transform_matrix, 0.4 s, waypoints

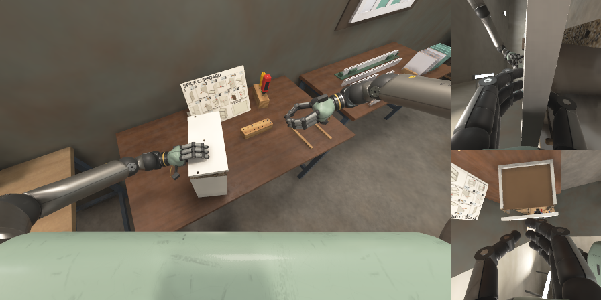R 572 -255 376, -7 87 -48, -100 -8 -1, 8, tips 0 -19 145, 23 7 147, 0 7 147, -23 12 147. L 468 81 290, 11 -99 9, 6 -8 -99, 9, tips 0 17 145, 23 -11 146, 0 -10 146, -23 -10 145. Base. Head 0 57. Camera 126 0 855, 54 0 -84, 0 -100 0
right matrix: 0.045 -0.997 -0.069 0.572 -0.482 -0.082 0.872 -0.255 -0.875 -0.006 -0.484 0.376; gripper: 0.008; thumb: 0.000 -0.019 0.145; index: 0.023 0.007 0.147; middle: 0.000 0.007 0.147; ring: -0.023 0.012 0.147
left matrix: -0.992 0.060 0.110 0.468 -0.115 -0.082 -0.990 0.081 -0.050 -0.995 0.088 0.290; gripper: 0.009; thumb: 0.000 0.017 0.145; index: 0.023 -0.011 0.146; middle: 0.000 -0.010 0.146; ring: -0.023 -0.010 0.145
base: 0.000 0.000 0.000
head: 0.001 1.000

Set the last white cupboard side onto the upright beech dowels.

right matrix: 0.045 -0.997 -0.069 0.572 -0.481 -0.082 0.873 -0.256 -0.876 -0.006 -0.483 0.376; gripper: 0.000; thumb: 0.000 -0.010 0.145; index: 0.023 0.004 0.147; middle: 0.000 0.004 0.147; ring: -0.023 0.004 0.147
left matrix: -0.993 0.067 0.101 0.469 -0.105 -0.065 -0.992 0.082 -0.060 -0.996 0.072 0.288; gripper: 0.000; thumb: 0.000 -0.021 0.123; index: 0.023 0.015 0.132; middle: 0.000 0.013 0.134; ring: -0.023 0.006 0.137
